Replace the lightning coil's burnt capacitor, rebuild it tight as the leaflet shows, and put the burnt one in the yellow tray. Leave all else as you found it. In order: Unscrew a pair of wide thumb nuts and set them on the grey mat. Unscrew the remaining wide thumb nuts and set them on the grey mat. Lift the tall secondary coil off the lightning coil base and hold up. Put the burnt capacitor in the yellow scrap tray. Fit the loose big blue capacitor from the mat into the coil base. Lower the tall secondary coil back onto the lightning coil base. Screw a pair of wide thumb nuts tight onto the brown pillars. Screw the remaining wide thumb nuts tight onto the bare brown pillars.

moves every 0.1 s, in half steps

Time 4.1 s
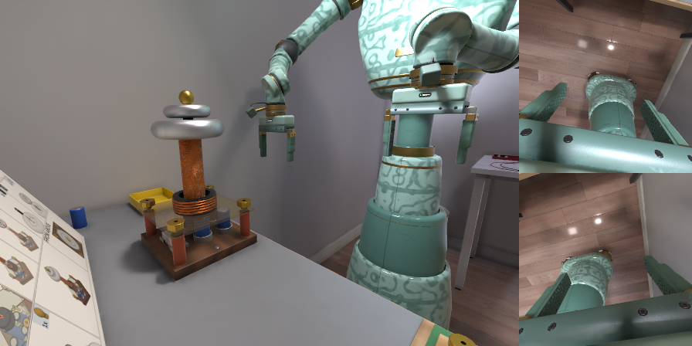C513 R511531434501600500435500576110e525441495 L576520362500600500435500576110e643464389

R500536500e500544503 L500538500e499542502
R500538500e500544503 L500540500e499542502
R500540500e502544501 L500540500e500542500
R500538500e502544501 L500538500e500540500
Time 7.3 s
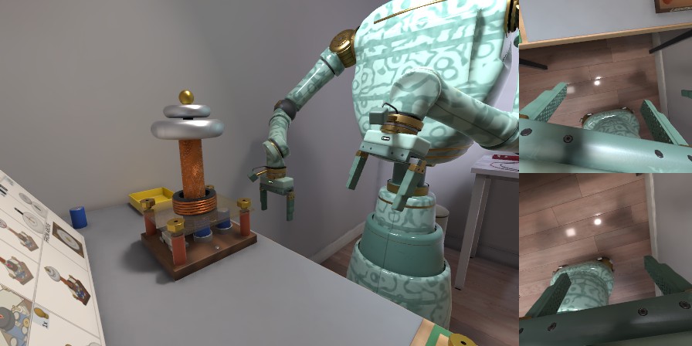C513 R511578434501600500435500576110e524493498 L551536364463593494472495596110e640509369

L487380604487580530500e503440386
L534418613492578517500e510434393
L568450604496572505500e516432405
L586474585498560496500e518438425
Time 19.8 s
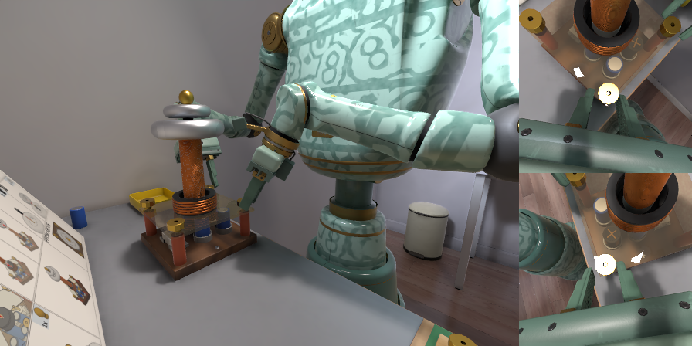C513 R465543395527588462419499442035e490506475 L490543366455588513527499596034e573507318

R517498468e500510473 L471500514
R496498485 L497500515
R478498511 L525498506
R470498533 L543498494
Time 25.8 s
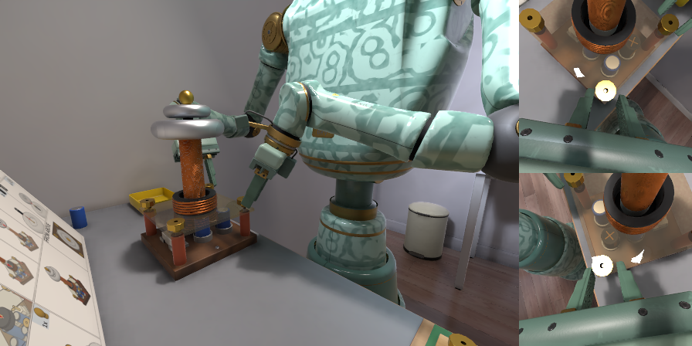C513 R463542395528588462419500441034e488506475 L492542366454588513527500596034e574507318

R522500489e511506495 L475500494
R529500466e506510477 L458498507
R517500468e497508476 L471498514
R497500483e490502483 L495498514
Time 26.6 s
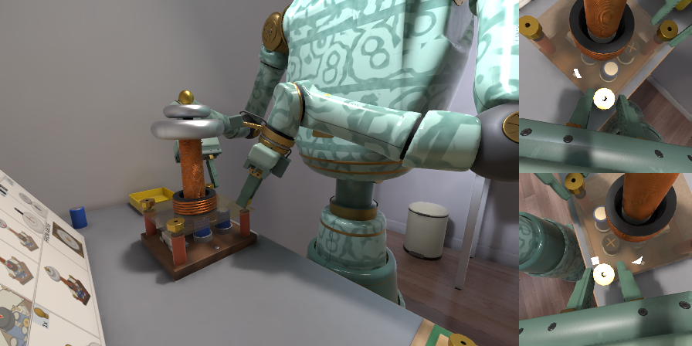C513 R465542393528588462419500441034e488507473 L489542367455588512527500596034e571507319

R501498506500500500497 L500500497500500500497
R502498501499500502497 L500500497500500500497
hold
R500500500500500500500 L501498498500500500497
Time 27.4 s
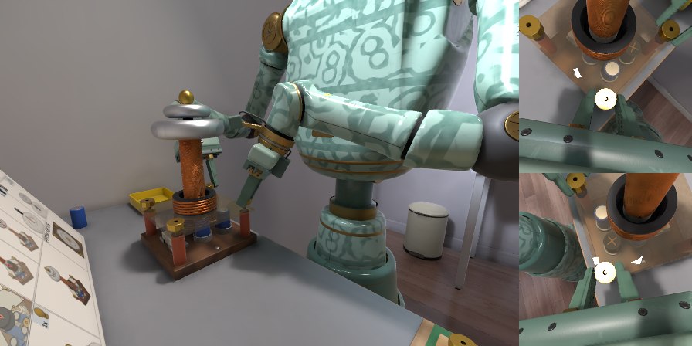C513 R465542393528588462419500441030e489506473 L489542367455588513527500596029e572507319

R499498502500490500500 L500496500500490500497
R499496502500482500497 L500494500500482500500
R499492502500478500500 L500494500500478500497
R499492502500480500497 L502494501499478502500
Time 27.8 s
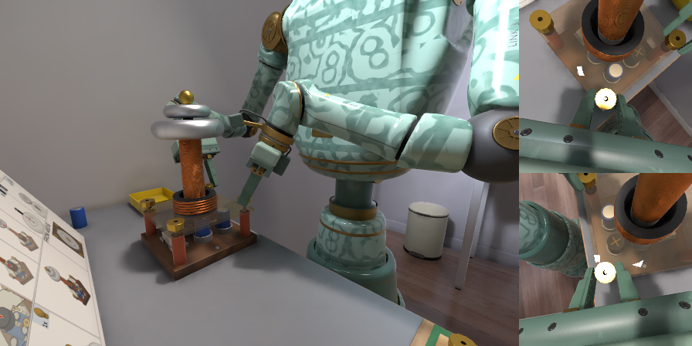C513 R465542393533588466428500431030e485505472 L489541366454589506513500599029e572509322

R500490500500488500500
L502498501500496500500
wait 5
L502498501
hold
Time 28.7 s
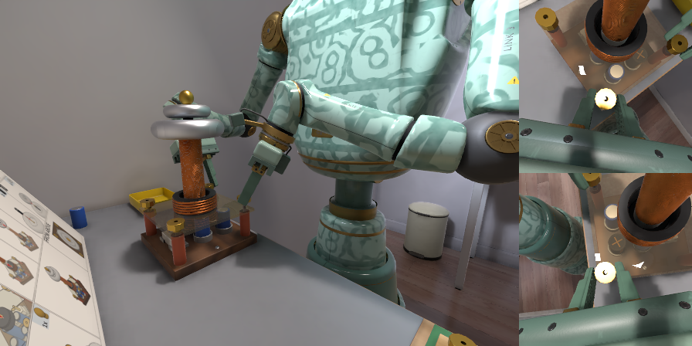C513 R465542393534588467430500428030e484505472 L489541367454588504510500600029e572510324

L503498500
L503498500
hold
R499492502500510500500
R497498500500528500500e525508510
R497500500500530500504
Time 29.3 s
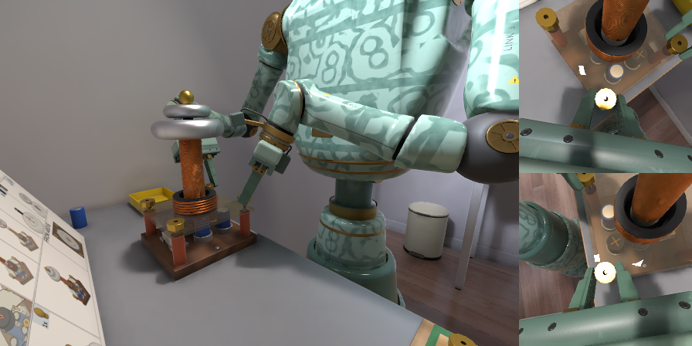C513 R465542393530588464424500435030e486506473 L489541367453588504509500600029e572509324

R499500502500518500500
R500500503
R508502506
R513500499
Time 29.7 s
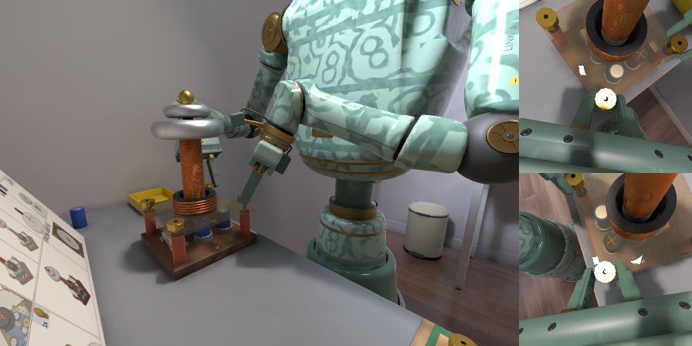C513 R465542393527588462419500442034e489506474 L489541366453588504509500600029e572510324

R516500487
R513500482
R498500486
R482500502
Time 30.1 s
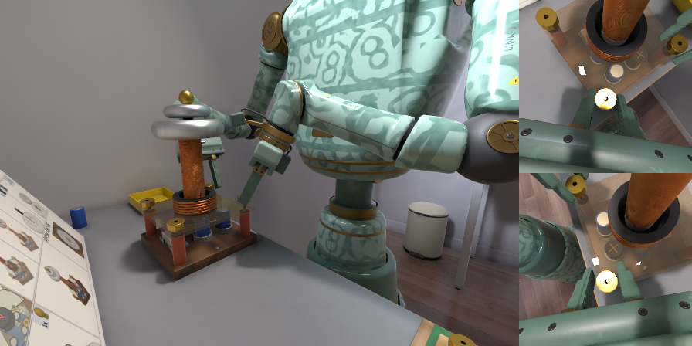C513 R467542390527588462419500442034e488507472 L489541366453588504509500600029e572510324

R473500528e494494513
R476500534e501494520
R494500523e507496517
R513500502
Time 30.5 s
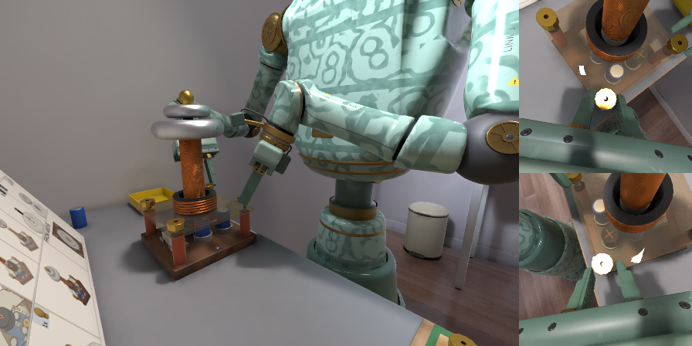C513 R463542396528588462419500441034e488506475 L489541366453588504509500600029e572510324

R530500475
R524500466
R504500476
R483498500
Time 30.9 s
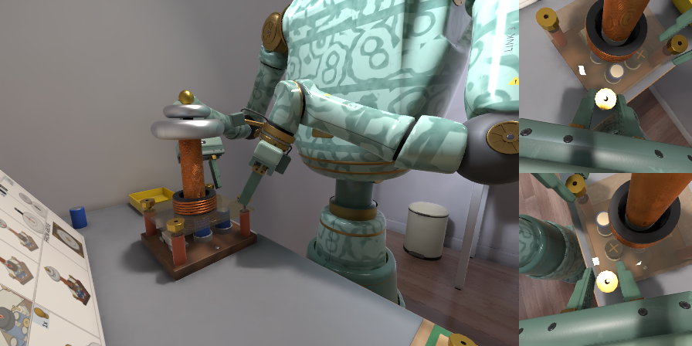C513 R467542390527588462419500442034e488507472 L489541366453588504509500600029e572510324

R472498526e494492513
R473500535
R496500524
R513500506
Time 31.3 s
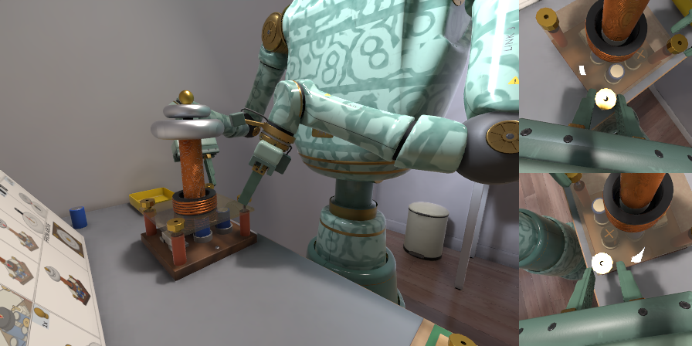C513 R463542396528588462419500441034e488505475 L489541366453588504509500600029e572510324

R519498491
R513500485
R504500488
R499498494500498500497
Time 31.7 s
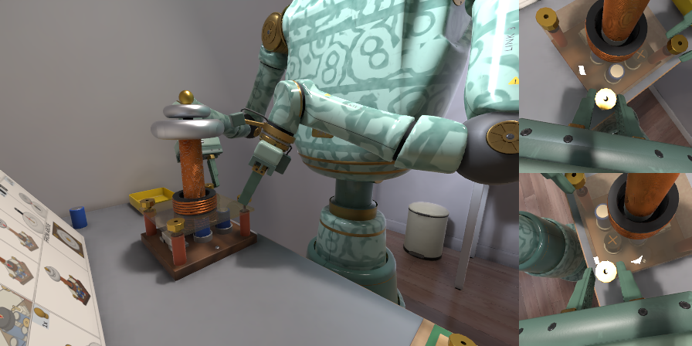C513 R465542393527588462419500442034e488506474 L489541366453588504509500600029e572510324

R498498499500498500497
R500500500500500500500
hold
R500498500
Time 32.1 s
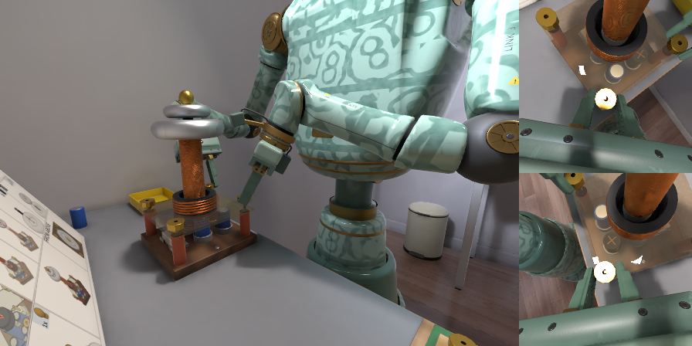C513 R465542393528588462419500441031e488506474 L489541366453588504509500600029e572510324

R500498500500500500497
hold
R500498500500500500497
R500498500500494500500
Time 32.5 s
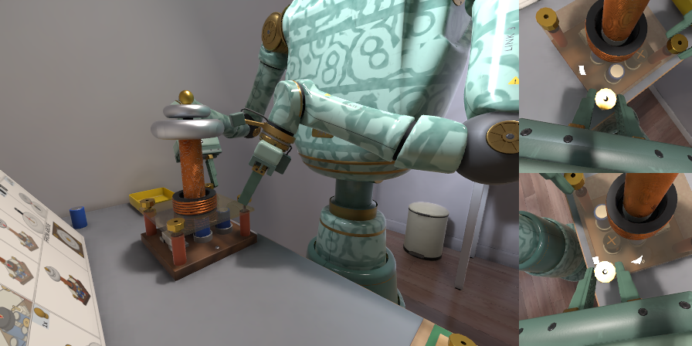C513 R465542393528588462419500441030e488506474 L489541366453588504509500600029e572510324

R500496500500486500497
R500494500500480500500
R500492500500478500500e482496490
R502494501500482500497
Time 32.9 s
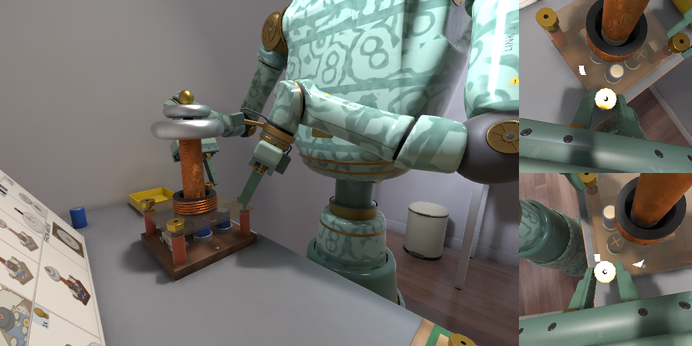C513 R465541393533588467429500429030e484505472 L489541366454588504509500600029e572510324

hold
hold
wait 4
R503498500
hold
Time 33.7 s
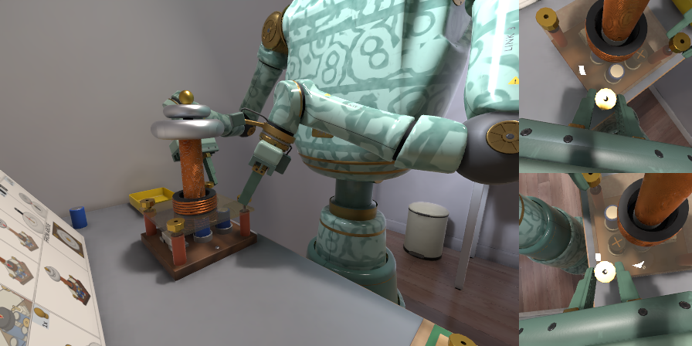C513 R465541393534588468430500428030e483505472 L489541366453588504509500600029e572510324

hold
R500496500500500500492 L502494501502500501492
R499492502 L503490500
R491484506 L506484492
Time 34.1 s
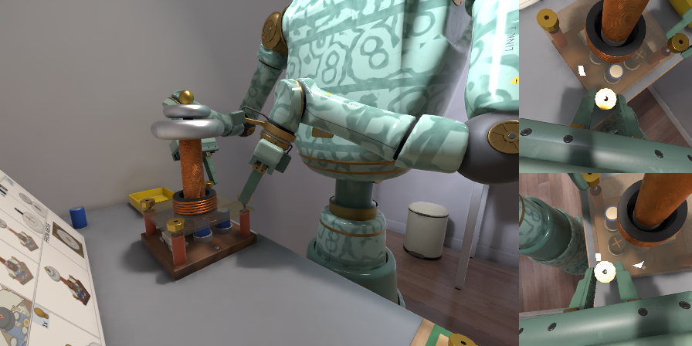C513 R465540393534588468430500428029e483504472 L489540366453588505510499600029e573510324

R479482512 L508482479
R454488527 L519488452
R432498538e479484509 L530502426e543480439
R428526540 L534530421
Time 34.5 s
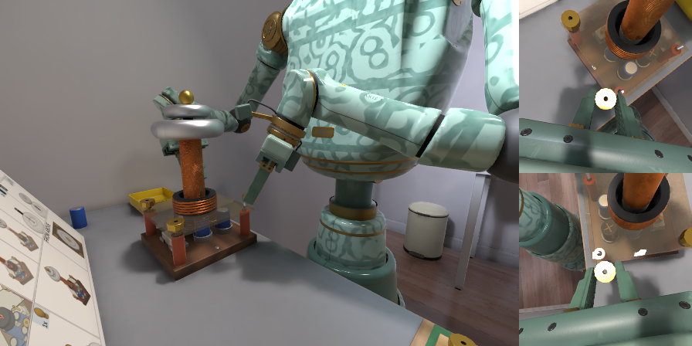C513 R455538399534588468431500428029e478501474 L494538357453588505510500600028e578507316

R437556534 L528558432
R463580521 L516580460
R487592508e533532467 L505590486
R499578502e532528469 L501574498
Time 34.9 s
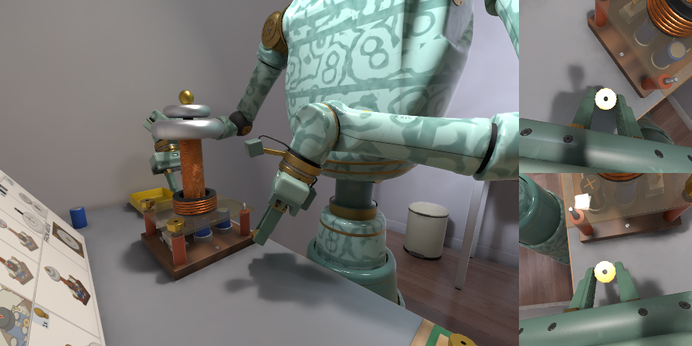C513 R447551404535588467431501428029e481505469 L497552347453588505510499600028e587506311

R503556500 L502552504
R503534500 L500532503
R502522501 L502520501
L502510501
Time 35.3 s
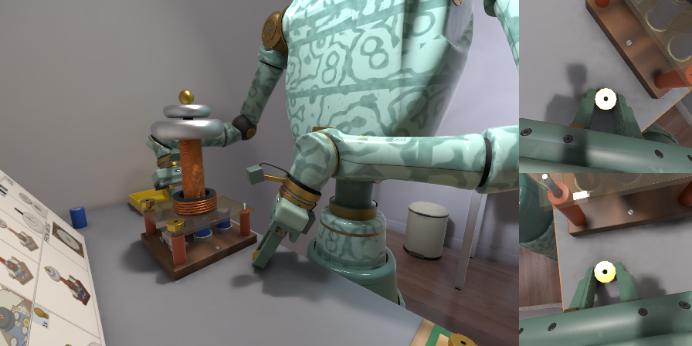C513 R447563404534588468430500428029e484507466 L497563347453588505510500600028e588507313

hold
R501500498
hold
R501502498500500500513 L500500500500500500513
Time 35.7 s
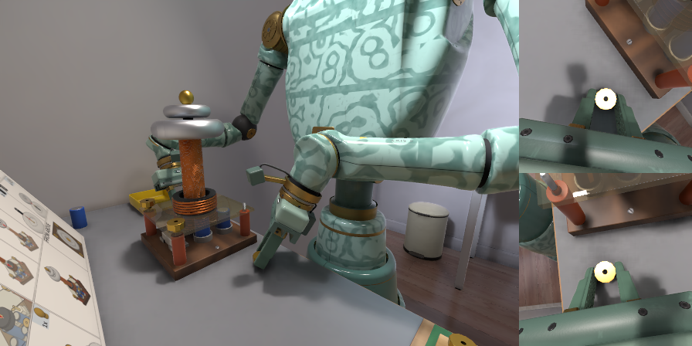C513 R447563404534588468430500428029e484507466 L497563347453588505509500600031e588507313

hold
L500500500
hold
R502496501 L502496501
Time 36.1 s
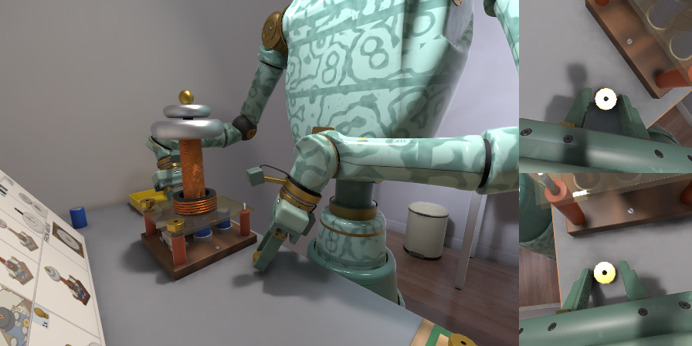C513 R447564404534588468430500428042e484507466 L497563347453588505510500600041e588507313

R498490503 L507484500
R494484505 L514470498500502500500
R489470509 L511452495500510500500
R485458511 L499440492500522500500
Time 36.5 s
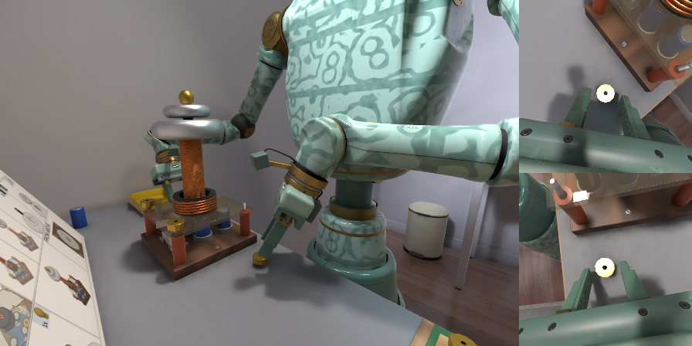C513 R445559405534588468430500428042e483506468 L499555346453588507515500599041e589505310

R482450495500506500500 L472446488498540499500
R480444473500512500500 L447456485498556499500
R482446453498516499500e478494479 L435462484501562498500
R484450440498518499500e480498466 L435462484501562498500
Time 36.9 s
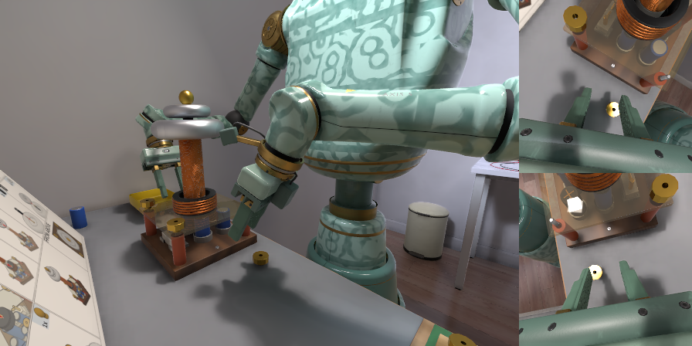C513 R441547398531588464424500435042e477503467 L488546343461588525554500584041e577497300

R486452434500520500500e478496462 L435460484500564500500
R486454436500520500500e478494462 L437460482500564500500
R487454439500520500500 L438460483500562500500
R485456441500518500500 L438460483500562500500
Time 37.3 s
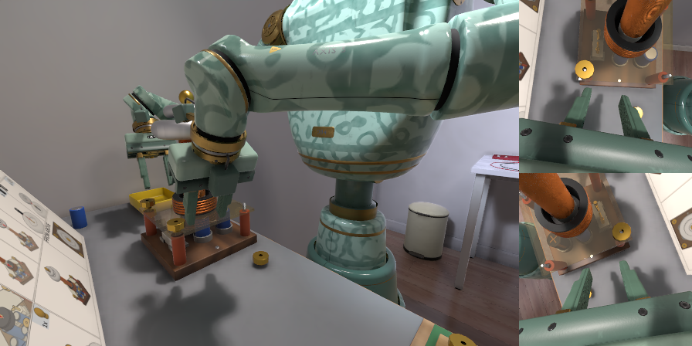C513 R437537384525589461415500448042e472502459 L474537339477588541587500549041e558486298

R488462448497516500500 L445464484500556500500
R492470460497514500500 L455470488500546500500
R495478472500508500500 L470478491500534500500
R497486483500504500500 L480486493500522500500
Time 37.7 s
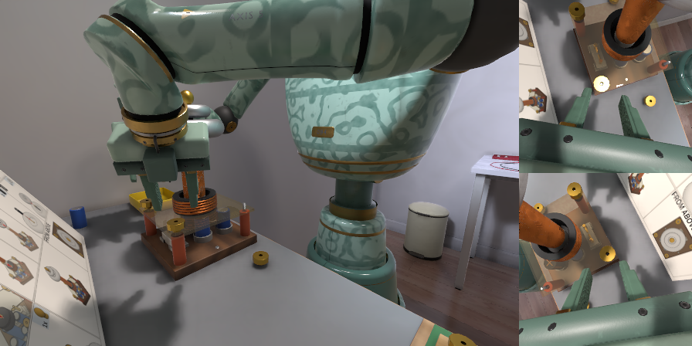C513 R435531375521588458411500455042e469500453 L465531337492588547598499519041e542478304

R499492492 L491494496
L498498499499502502500
hold
hold
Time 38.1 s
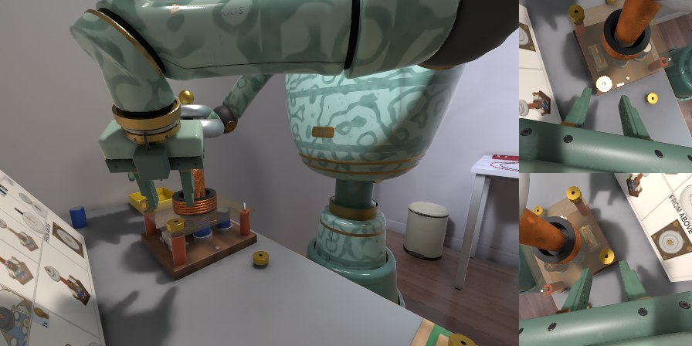C513 R435530375521588458410500456042e468500452 L464531336492588547599500516041e540477305

R505514493 L500514507
R508530486500502500500 L497528515
R509542480 L494540523
R512546476e524518473 L494548525
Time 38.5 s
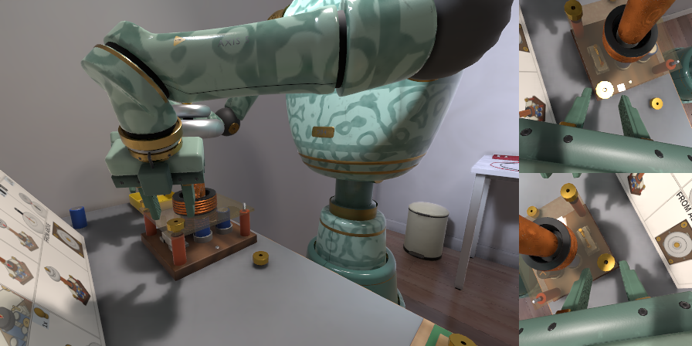C513 R437538371521588458410500456042e471502449 L463538340492588547599500516041e539479308

R509540480e522516476 L497540522
R506528487499500502492 L498528516500500500492
R505514493 L500514507
R501504498500500500492 L500502503500500500492
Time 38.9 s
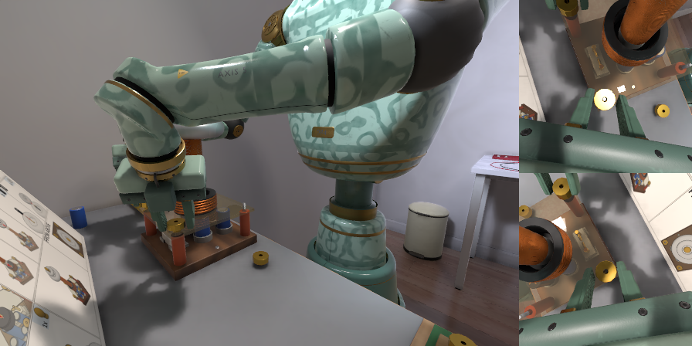C513 R438543369521588457410500456029e474504446 L462543343492588547599500516029e537481313

L500498500
R502500501502500501492 L502498501500500500492
hold
R502500501500500500492 L502498501500500500492
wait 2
R503500502502486501490 L502498501500486500490
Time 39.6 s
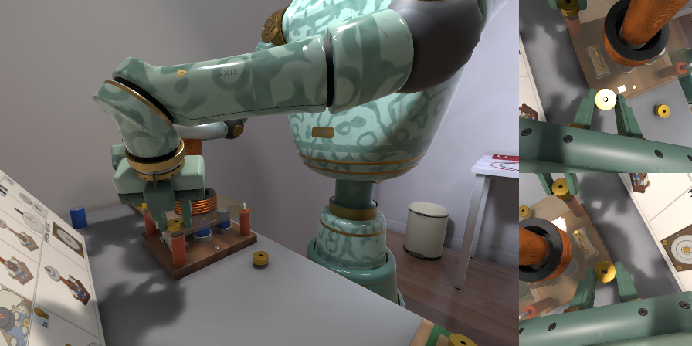C513 R438543369521588457410500456029e474504445 L462543343492588547599500516029e537481313

R503500502502472501500 L502498501500470500500
R504500501502456501500 L502498501500456500500
R503500502502444501500 L502500501500446500500
R503500502502436501500 L500500500500438500500
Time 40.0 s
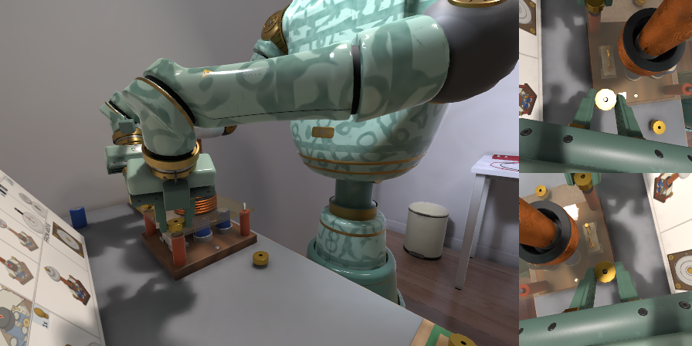C513 R438543369533588466428500431029e468500441 L462543343478588542589500547029e544485308

R505498503502432501500 L500500500500432500500
R505498503502436501500 L501500498500436500500
R505498503502446501510e487476452 L501500498499446502510
R505498503502466501505 L502498501499468502505
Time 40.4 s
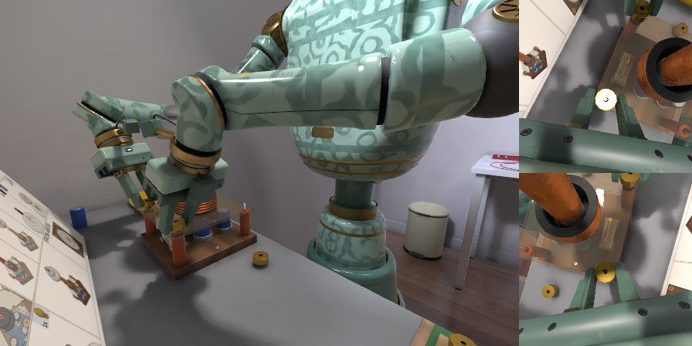C513 R438543369544588483463500407029e463493430 L462543342463588529561500579032e551488305

R503498502
hold
R499500502500504500500 L500500500500504500500
R500500500500518500500 L501500498500518500500
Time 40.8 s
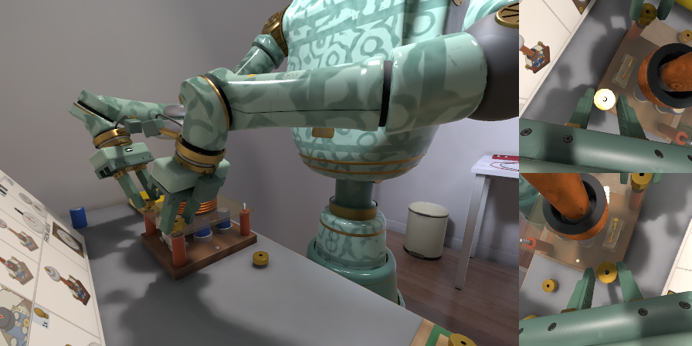C513 R438543369545588487471500404034e463493429 L462543343461588525554500584034e552489305

R500500500500530500500 L501500498500530500500
R502498504499524502500 L498498499500524500500
R505498506500512500500 L495498497500512500500
R516498502500504500500 L488498504
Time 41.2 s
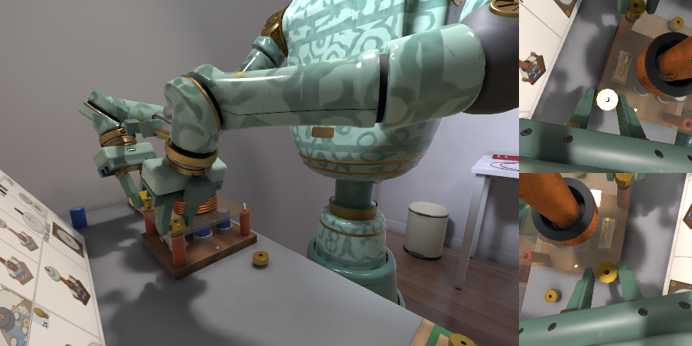C513 R438543369542588479456500410035e464495434 L461543342465588532567500574034e550487305

R523498495 L484498513
R514498490 L494498515
R500498490 L509498511
R474498502 L527500492
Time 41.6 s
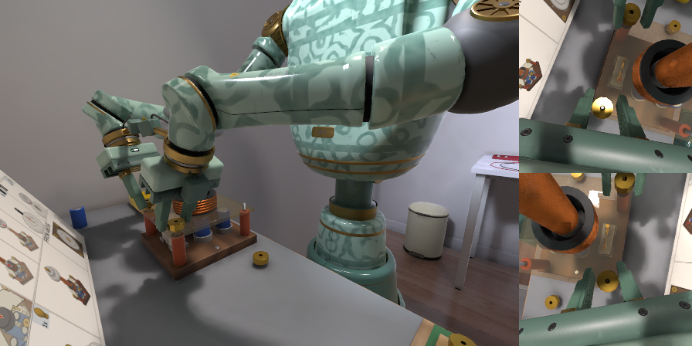C513 R440543367542588479456500410034e465496433 L460543345465588531567500574034e548487307

R460498516 L536500476
R475498522 L523500477
R500498517 L499500487
R526500501 L475498507
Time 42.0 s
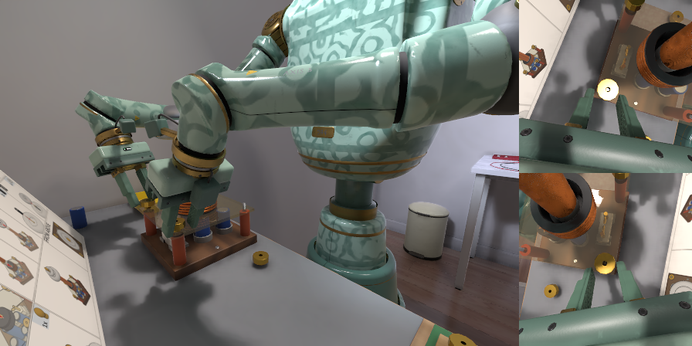C513 R436543370542588479455500410035e463494434 L464543340465588532567500574034e552487303

R541500487 L468498529
R532500483 L480498528
R505500486 L504498515
R477498501 L526498494500500500500
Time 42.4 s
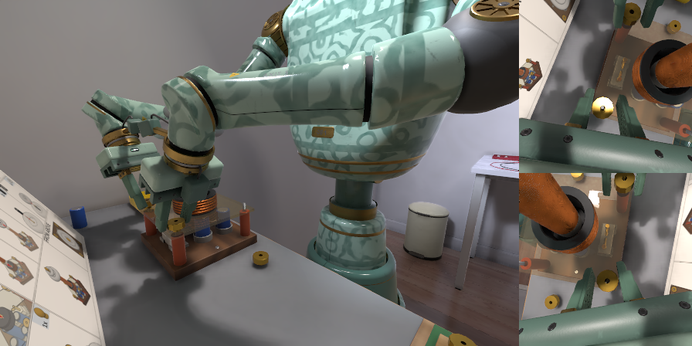C513 R440543367542588479456500410034e465496433 L460543345465588531567500574035e548487307

R461498517 L536498474
R475498522 L522498476
R501498516 L498498489
R526498501 L477498508
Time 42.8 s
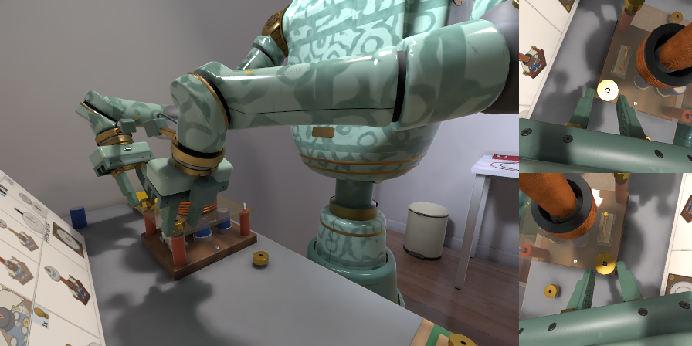C513 R436543370542588479456500410035e463494434 L464543340465588532567500574034e552487303

R541498487e520518502 L466498527
R529498484 L482498526
R505498486 L504498515
R477498501 L526500494
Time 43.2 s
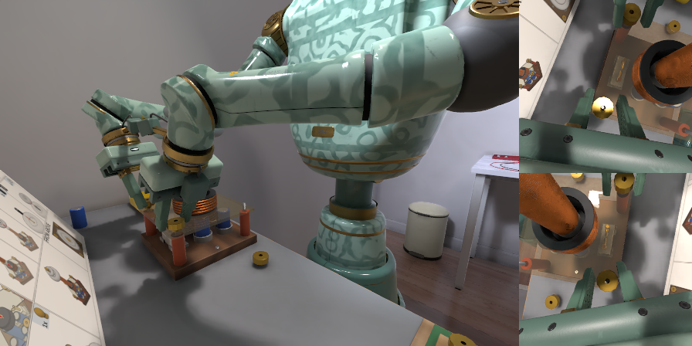C513 R440543367542588479456500410034e465496433 L460543345466588531568500574034e548487307

R461500517 L537500475
R473500520 L523500477
R500500517 L498500489
R528498502 L477498508
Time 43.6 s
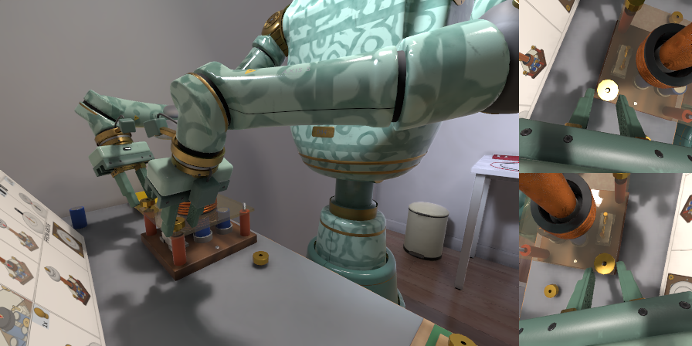C513 R436543371542588479455500410035e463494434 L464543340465588532567500574034e552487303

R542498486 L468498529
R532498483 L482498526
R505498486 L504498515
R476498500 L526498494
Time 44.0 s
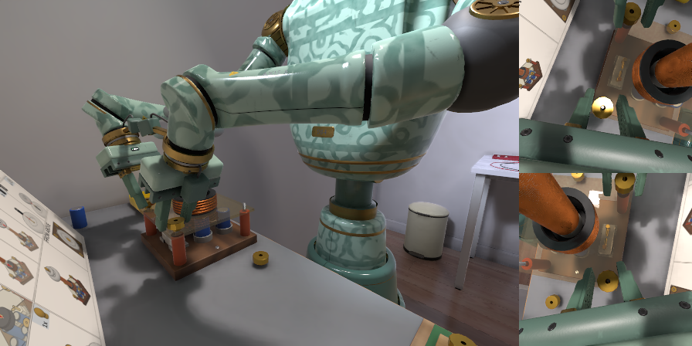C513 R440543367542588479456500410034e465496433 L460543345466588531568500574034e548487307

R460498516 L536498476
R473498520 L522498479
R500498517 L499498487
R528500502 L475498507
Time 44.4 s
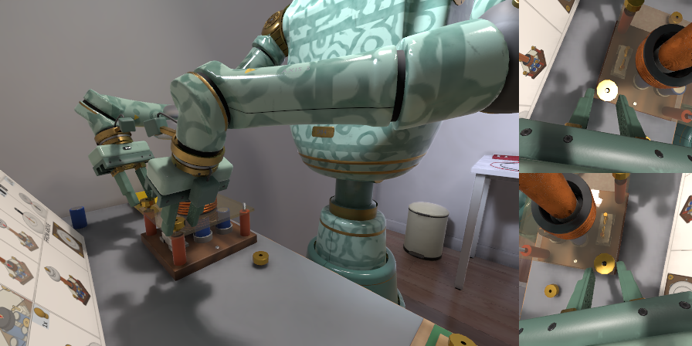C513 R436542370542588479456500410035e463494434 L464543340465588532567500574034e552487303

R542500486 L466498527
R530500485 L482498526
R504500488 L504498515
R477500501 L526500494
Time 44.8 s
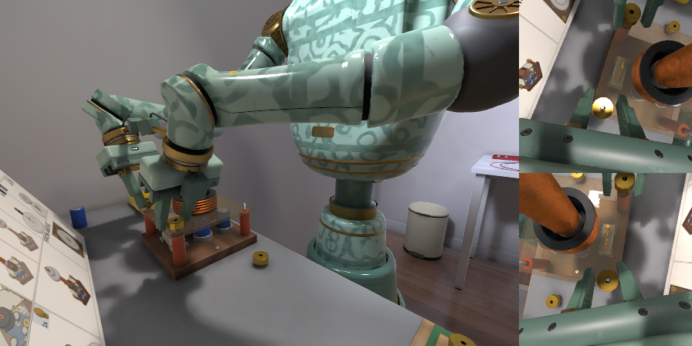C513 R440543367542588479456500410034e465495433 L460543345466588531568500574034e548487307

R462498515e486486488 L537500475
R475498522 L523500477
R500498517 L498500489
R526500501 L475498507
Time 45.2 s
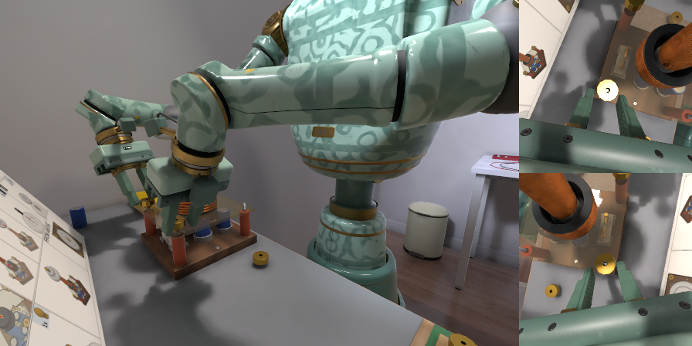C513 R436542371542588479455500410035e463494434 L464543340465588532567500574034e552487303

R542500486 L468498529
R532500483 L482496526
R508500486 L502498518
R498498489 L508498510
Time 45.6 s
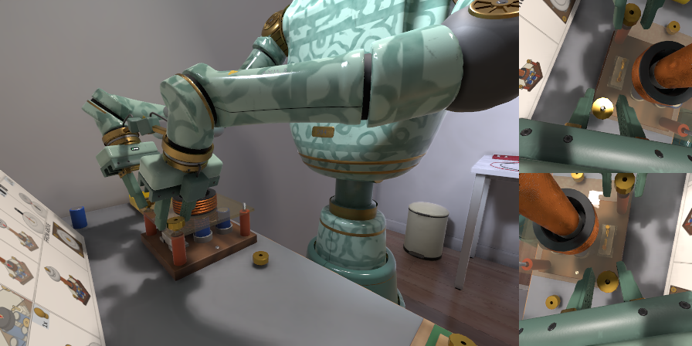C513 R441543367542588479456500410034e465496433 L460543345466588531568500574034e548487307

hold
R501498498
hold
R497498500 L508500503
